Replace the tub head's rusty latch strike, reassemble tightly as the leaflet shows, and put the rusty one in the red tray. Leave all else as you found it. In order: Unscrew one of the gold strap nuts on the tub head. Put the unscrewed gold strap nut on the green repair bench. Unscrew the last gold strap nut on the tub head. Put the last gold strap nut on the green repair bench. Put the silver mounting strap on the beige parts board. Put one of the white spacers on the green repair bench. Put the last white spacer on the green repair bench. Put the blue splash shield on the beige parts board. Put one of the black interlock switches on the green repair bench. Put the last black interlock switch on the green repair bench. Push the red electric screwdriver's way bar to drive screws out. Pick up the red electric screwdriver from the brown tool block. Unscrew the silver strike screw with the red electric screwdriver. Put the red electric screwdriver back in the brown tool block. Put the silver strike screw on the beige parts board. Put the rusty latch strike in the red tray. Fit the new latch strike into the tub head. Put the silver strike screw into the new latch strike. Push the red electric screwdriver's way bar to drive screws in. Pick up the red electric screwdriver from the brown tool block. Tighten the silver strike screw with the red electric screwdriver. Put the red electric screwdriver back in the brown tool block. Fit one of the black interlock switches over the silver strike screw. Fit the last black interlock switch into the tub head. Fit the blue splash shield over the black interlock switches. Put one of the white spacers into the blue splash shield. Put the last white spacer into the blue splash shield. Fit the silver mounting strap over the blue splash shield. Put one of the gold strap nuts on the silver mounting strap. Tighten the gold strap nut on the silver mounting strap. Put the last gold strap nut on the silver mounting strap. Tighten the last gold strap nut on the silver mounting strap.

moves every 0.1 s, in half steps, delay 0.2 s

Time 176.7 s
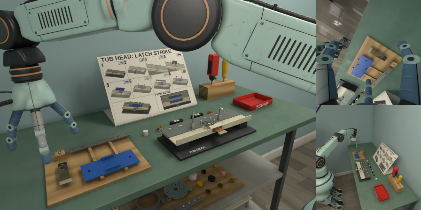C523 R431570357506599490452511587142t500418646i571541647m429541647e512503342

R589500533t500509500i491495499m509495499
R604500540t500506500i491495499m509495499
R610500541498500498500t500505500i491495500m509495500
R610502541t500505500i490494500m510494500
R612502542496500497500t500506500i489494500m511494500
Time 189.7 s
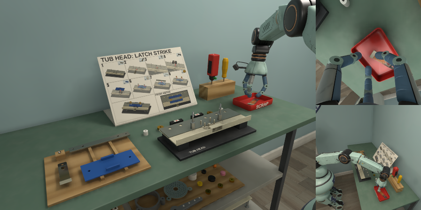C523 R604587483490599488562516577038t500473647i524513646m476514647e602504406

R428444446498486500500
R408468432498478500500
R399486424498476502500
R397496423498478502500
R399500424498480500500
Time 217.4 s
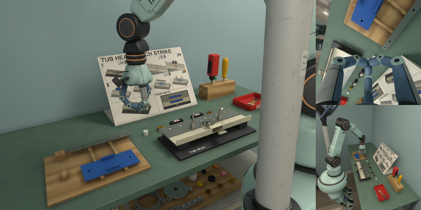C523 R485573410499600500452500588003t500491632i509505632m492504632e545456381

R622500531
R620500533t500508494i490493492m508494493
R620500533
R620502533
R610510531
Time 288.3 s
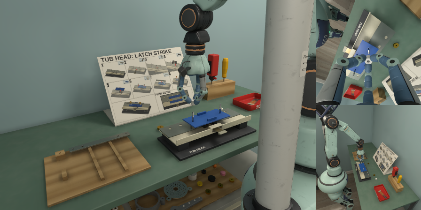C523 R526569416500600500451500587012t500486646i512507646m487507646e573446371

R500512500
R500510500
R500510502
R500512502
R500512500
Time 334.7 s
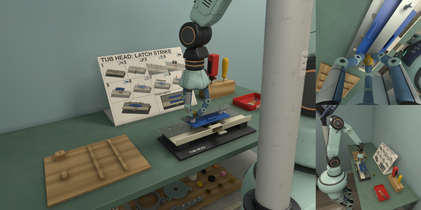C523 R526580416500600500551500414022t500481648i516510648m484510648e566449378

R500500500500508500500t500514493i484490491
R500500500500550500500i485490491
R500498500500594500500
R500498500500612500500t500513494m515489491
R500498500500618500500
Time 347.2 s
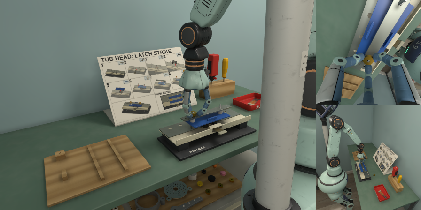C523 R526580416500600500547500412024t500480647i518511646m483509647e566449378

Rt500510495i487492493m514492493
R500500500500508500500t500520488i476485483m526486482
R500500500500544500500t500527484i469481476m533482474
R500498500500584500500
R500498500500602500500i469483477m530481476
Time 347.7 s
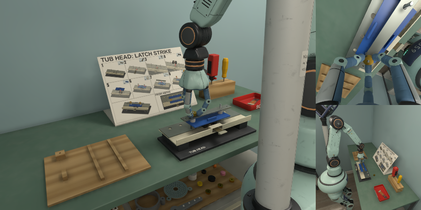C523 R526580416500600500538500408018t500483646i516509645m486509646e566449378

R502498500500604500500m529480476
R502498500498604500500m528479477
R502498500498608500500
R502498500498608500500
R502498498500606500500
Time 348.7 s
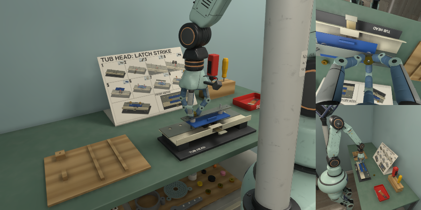C523 R526581416500600500400500491018t500483646i515510645m487509646e566449379

R500498498500602502500
R500498498500582502500
R500496498498564500500
R500496498498556500500
R500498498500552500500
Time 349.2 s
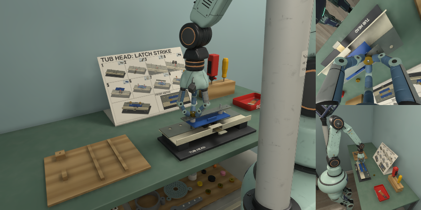C523 R527581416500600500430500571018t500483646i514510645m487509646e566449378

R500498498500552500500i472481478m527478476
R500496498500552500500
R500496498500552500500
R500498498500552502500
R500498498500552502500
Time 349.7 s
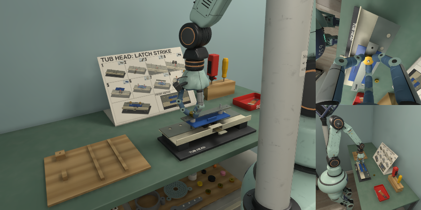C523 R527581416500600500472500596018t500483646i515510645m487509646e566449379

R498496498500552500500
R498496498500552500500m526477476
R498498498500552500500
R498496498500552500500
R498496500500552500500
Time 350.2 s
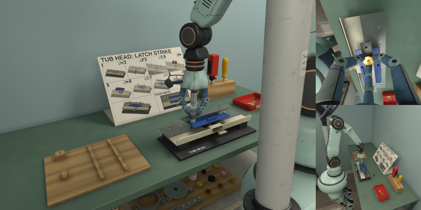C523 R527581416500600500526500597018t500483646i515509645m487509646e566449379

R498498500500552500500
R498496500500552500500
R498496500500552500500
R498496500500552500500m526476477
R498496500502552500500
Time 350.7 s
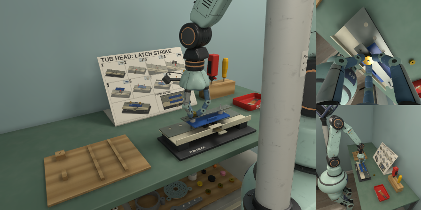C523 R527581416500600500565500576018t500483646i515509645m487509646e566449379

R498496500502552500500
R498496500500554502500
R498496502500552502500i470484478m524475477
R498496502500538500500
R498496502500524500500i469486478m522473477
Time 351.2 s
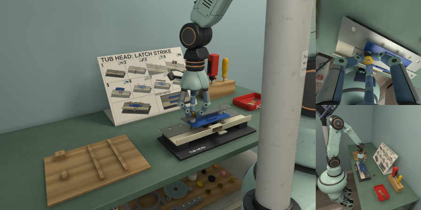C523 R527581416500600500593500537018t500482646i517507645m489510645e566449378

R498496502500520500500
R498496502502518500500
R498496502502518500500
R497496504500518500500t501526484i468487478m522472477
R497496504500518500500
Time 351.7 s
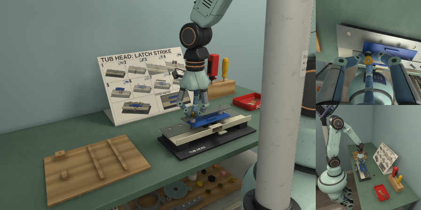C523 R527581416500600500599500516018t500482646i517507645m489510645e566449378

R500500500500496500500
Rt501527484i468488478m521471477
hold
hold
hold
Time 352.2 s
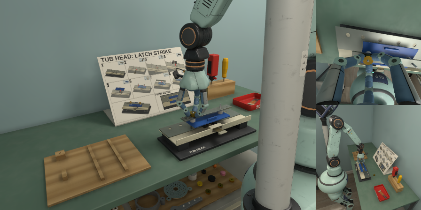C523 R527581416500600500599500513017t500482646i515508645m488509645e566449378

Rt501517491i480491489m516483487
Rt500503499i497498499m503496499
Rt500498500i502500500m499501500
Rt500496500i503502500m496501500
R500500500500500500500t500494500i505504500m492503500
Rt500493500i506504500m490503500
R500500500t500496500i504503500
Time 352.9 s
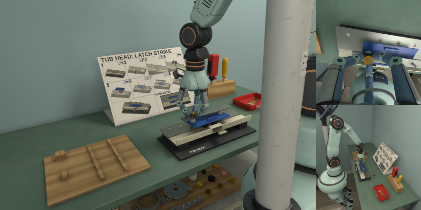C523 R527581416500600500599500513024t500479646i518510646m486511646e566449378

Rt500499500m496501500
hold
hold
R500476500
R502450502500496500500t500498500i501501500m498501500
R506442509500478500500
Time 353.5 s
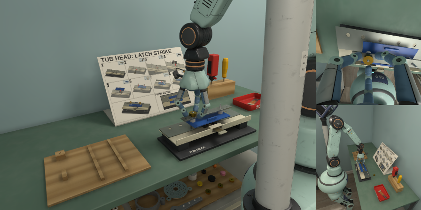C523 R527581416500600500599500513036t500474646i523513646m478513646e566449378

R512452523500454500500
R519474537500424500500
R523494546500402500500
R526504550502394498500
R526506552502392498500
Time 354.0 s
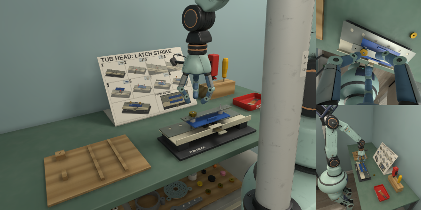C523 R529569420499600500589500545040t500472646i524514646m476514646e573447372

R526506552500390498500
R526506552500390500500
R528506551502390500500
R528506551502392498500
R526506550502392498500
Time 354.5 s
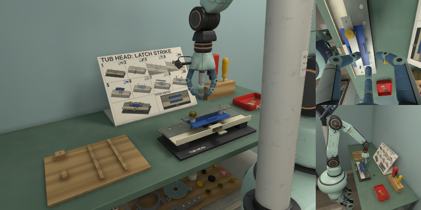C523 R537570435499600499508501600040t500472646i524514646m476514646e570448379

R526506550502390498500
R526506550502390500500
R525508548502392500500
R523512546502392498500
R522516541502390498500
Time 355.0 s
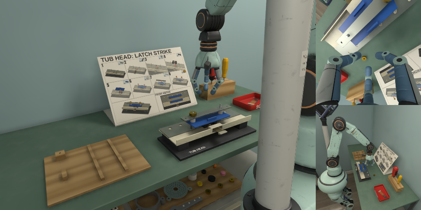C523 R544572448499600499419500559040t500472646i524514646m476514646e569451388

R519520537502392498500
R516524532502394498500
R516532532502394498500
R516544530500396498500
R513556525500396500500
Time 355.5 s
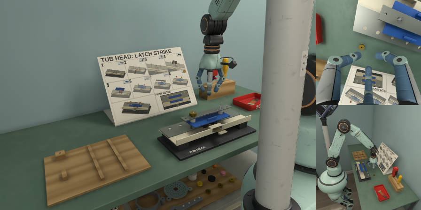C523 R550577459500600500407500462040t500472646i524514646m476514646e569455397

R509566518502396500500
R506564509502410500500
R503552505502434500500
R500530500502462500500
hold
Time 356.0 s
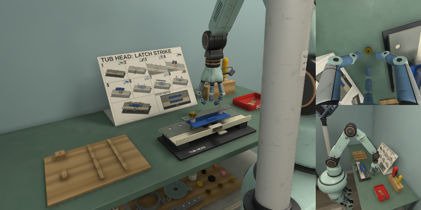C523 R553592465500600499477499403040t500472646i524514646m476514646e567463410

hold
hold
R502518500t500503500i498499500m502498500
R502536500t500503499i497498499m504498499
R500536500t500502500i499499500m502499500
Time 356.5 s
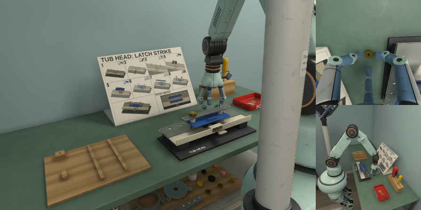C523 R553596465500600500493500400040t500472646i524514646m476514646e566464412

R500526498t500504499i495497499m505497499
R500514498t500499501i502501501m499500501
Rt500504499i495497499m505497499
Rt500498501i502501501m498501501
R500498502500500498500t500504501i497498501m503498501
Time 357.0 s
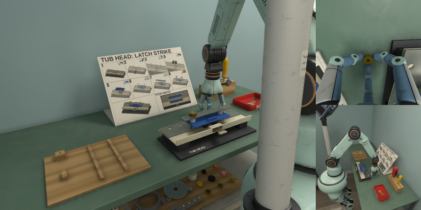C523 R553603465500600500493500400031t500476646i520512645m480512646e565468416

Rt500503501i498499501m503499501
Rt500505500i497498500m504498500
Rt500506500i496497500m505497500
Rt500506500i496498500m505497500
Rt500501500i498499500m500499500
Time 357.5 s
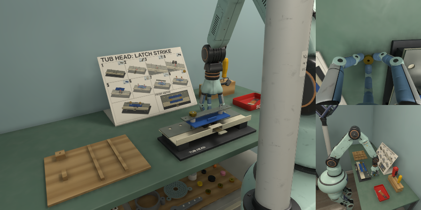C523 R553603465501600500493500400025t500480647i518510647m483510647e565468416

Rt500505497i494497497m507496496
Rt500510494i488493493m513492492
Rt500514493i484491491m517490490
hold
hold
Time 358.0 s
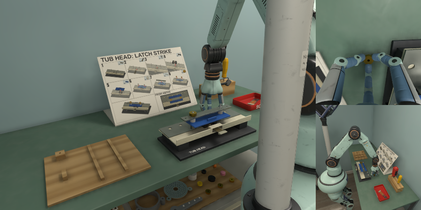C523 R553603465501600500493500400019t500483646i516509646m484509646e565468416

R500478500
R500452500
R500428498
R500414498
R501406496
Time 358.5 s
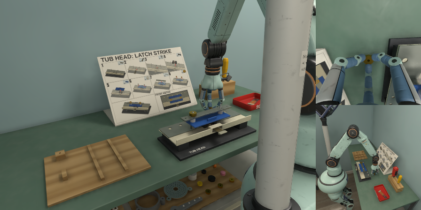C523 R553596465501600500493500400019t500483646i516509646m485509646e566466413

R500406488
R501414465500496500500
R500424441500492502500
R500440412498488502500
R502456392498484500500
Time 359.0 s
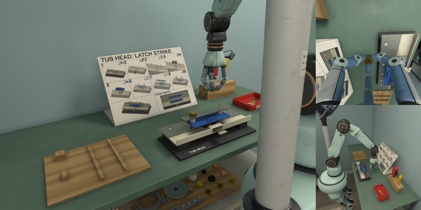C523 R553572460500600501495501400019t500483646i516509646m485509646e570454396

R503472386498482500500
R503486396498484500500
R502512433498490500500
R500532471
R499528494t500511495i485493492
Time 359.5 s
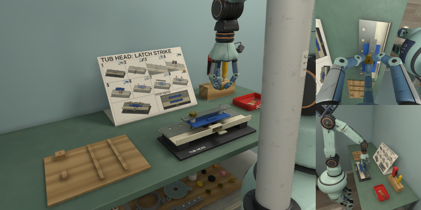C523 R554563433500600501509501400019t500483646i516509646m485509646e577446370

hold
R500502498
hold
R500504500
R500516502
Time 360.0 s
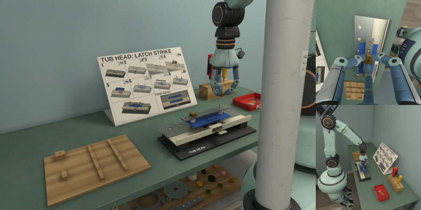C523 R554567431500600500509500400019t500483646i515509646m485509646e577446370

R500530500
R500534500
R500528500
R500516498
hold
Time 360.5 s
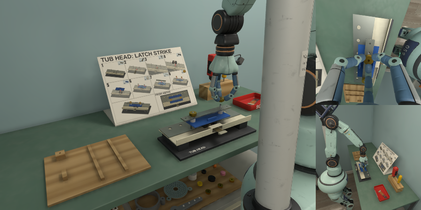C523 R554574431500600500509500400019t500483646i515509646m484509646e575447374

hold
hold
R502500502
hold
R500504502
R500506500
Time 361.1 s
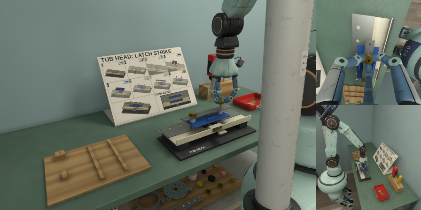C523 R554575431500600500509500400019t500483646i515509646m484509646e575447376

R500508500
R500508500
R500508500
R500508500i484494492m517490490
R500508500
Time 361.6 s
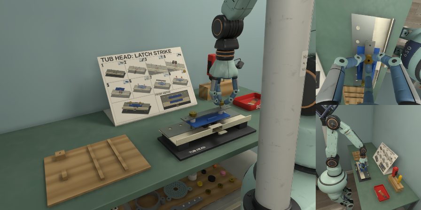C523 R554577431500600500509500400019t500483646i515509646m484509646e574448378

R500508500
R500506500
R500504500
hold
R500500500
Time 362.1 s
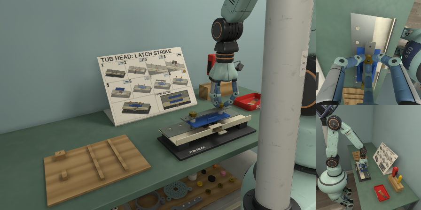C523 R554579431500600500509500400019t500483646i515509646m484509646e573448379

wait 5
R500500500500548502500
R500500498500598502500
R500502498500616500500
R498502500498616500500
R498502500498616502500
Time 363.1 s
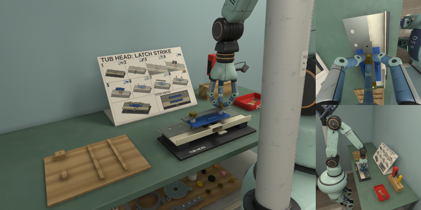C523 R554579431499600500463500407019t500483646i515509646m484509646e574448379

R498502500500616502500
R498502500500616500500
R498502500500618500500
R498502500500618500500
R500502500500618500500
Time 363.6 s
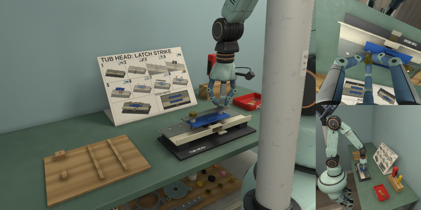C523 R554579431500600500402500479019t500483646i515509646m484509646e573448379

R500502500500620502500i485493492
R500502500500618502500
R500502500500616500500
R500502500498618500500
R500502500500618502500
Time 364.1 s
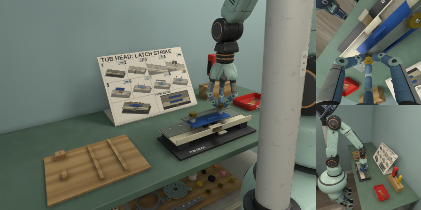C523 R554579431500600501438499578019t500483646i515509646m485509646e573448379

R500502500500618502500
R502502500500616500500
R502502500498618500500
R500502500500618500500
R502502500500618500500
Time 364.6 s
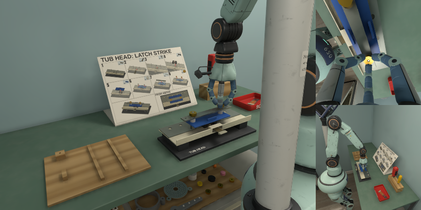C523 R554579431501600500542499591019t500483646i516508646m485509646e573448379

R502502498500618502500
R500504498500618502500
R500502498500616500500
R500502498498618500500t499509496i488496494m512492493
R500504498498618500500t500503499i496499498m504497498
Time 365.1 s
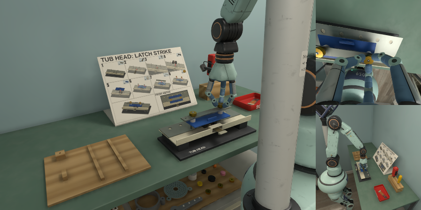C523 R554579431500600500600500492019t500483646i516508646m485509646e573448379

R500504498500610500500t500499500i501500500m499500500
R500502498500568500500t500497500i502501500m497502500
R500502498500524500500t500495500i504503500m495502500
R500502500t500494499i504504500m495502500
Rt500495500i503503501
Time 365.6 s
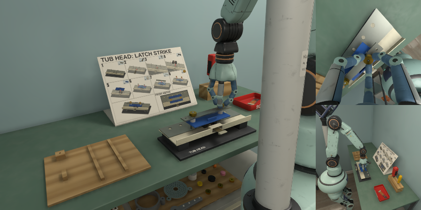C523 R554579431500600500560500420023t500481647i518508646m484510646e573448379

R500500500500492500500t500498500
R500500500500450500500i500501500
R500500500500406500500i499500500
R500500500500386500500
R500500500500384500500
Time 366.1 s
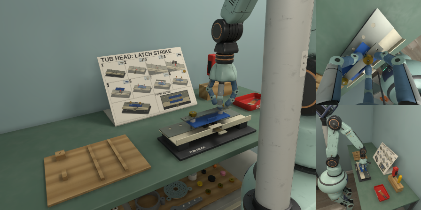C523 R554579431500600500571500429033t500475646i522512647m479512646e573448380

R500500500500382500500
R500500500502384500500
R500500500502382500500
R500500500500382498500
R500502500500384498500
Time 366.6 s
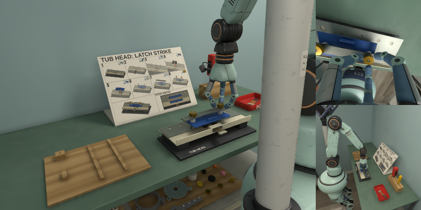C523 R554579431500600500596500530033t500475646i521512646m479512646e573448380

R500502500500384500500
R502500500500382500500
R502500500500384500500
R500500500500382500500
R498500500500382500500
